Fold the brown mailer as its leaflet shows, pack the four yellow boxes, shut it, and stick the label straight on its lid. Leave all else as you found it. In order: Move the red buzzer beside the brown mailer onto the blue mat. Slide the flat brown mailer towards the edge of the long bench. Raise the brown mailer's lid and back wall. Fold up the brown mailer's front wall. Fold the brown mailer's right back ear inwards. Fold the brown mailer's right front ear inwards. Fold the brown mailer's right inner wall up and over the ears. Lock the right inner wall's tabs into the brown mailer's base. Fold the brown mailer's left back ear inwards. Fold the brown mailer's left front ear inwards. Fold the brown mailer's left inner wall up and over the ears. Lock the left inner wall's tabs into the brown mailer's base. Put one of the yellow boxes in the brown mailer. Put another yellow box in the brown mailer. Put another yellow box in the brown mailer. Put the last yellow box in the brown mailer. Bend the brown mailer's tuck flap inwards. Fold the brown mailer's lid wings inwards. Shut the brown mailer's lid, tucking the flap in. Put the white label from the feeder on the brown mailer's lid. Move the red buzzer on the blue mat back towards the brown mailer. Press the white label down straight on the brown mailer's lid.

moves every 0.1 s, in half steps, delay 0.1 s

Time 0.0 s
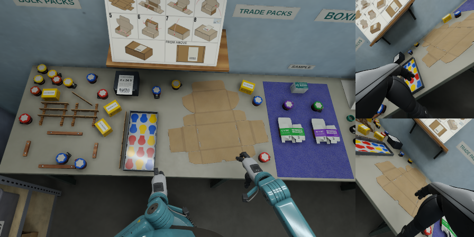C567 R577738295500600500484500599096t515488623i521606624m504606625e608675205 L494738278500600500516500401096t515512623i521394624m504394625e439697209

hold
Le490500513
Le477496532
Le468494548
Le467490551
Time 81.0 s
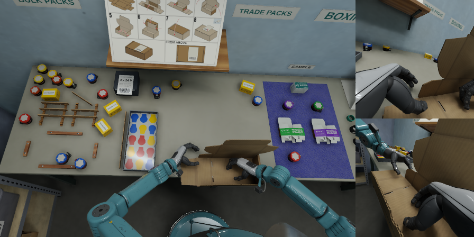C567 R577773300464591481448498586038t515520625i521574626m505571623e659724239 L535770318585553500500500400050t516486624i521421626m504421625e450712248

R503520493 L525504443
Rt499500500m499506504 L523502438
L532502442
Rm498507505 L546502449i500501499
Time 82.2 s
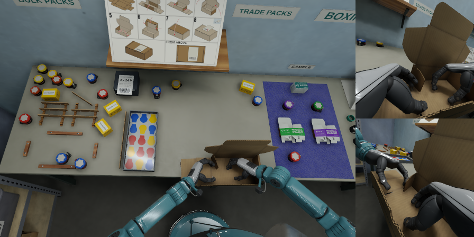C567 R577773300464591481448497586038t515519625i521574626m504571624e659724238 L550769300585553503504500400049t516486624i522422625m504421625e461727227

Rm498514505 L398494470500486500500
Rm498515505 L414496451500484500500
Rm498516505 L456502437500482500500
L499508437500482500500
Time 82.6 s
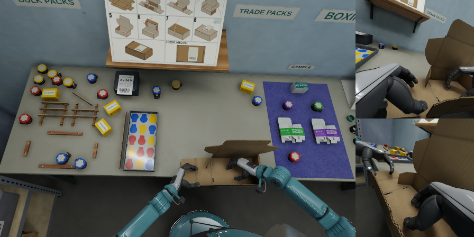C567 R577773300464591482448497586038t515519625i521574626m504571625e659724238 L531768293584553512514500401050t516486624i522421626m504421625e450720214

Rm498517505 L533512466500484500500
Rm498518504 L544512503500488500500e562536473
L532510539
Rm498518504 L514504557
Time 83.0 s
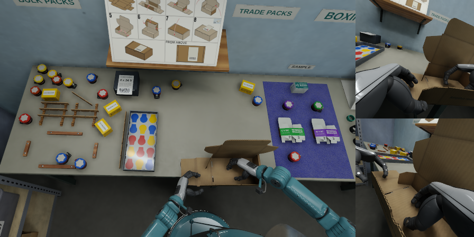C567 R577773300464591482448497586038t515519625i521574626m504572625e659724238 L537770288582553520524500403050t516486624i522421626m504421625e461725199

Rm498518504 L513500564498506499500
Rm498519504 L522500558500514500500
L528500543500526500500
L526498527500532500500t500498500
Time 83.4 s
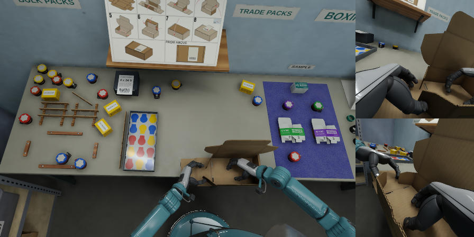C567 R577773300464591481448497586039t515519625i521574626m504573625e659724238 L541770300584553515517500401051t515487624i522421626m504421625e461728213

Rm498520505 L525500519500528500500
L533500513500520500500t500498500
L542500508
Rm498521505 L546500503498504499500
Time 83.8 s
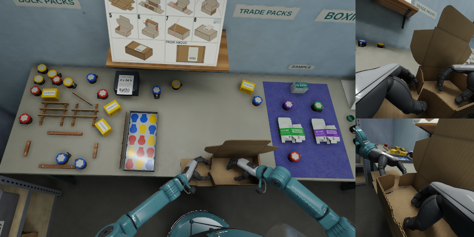C567 R577773300464591481448497586039t515519625i521574626m504573625e659724238 L547770302585553500499501400050t514485624i521421626m504421625e455723232

L542502502
Rm498522505 L536502501i500499499
L529500503t502500500
L525500503t502501500
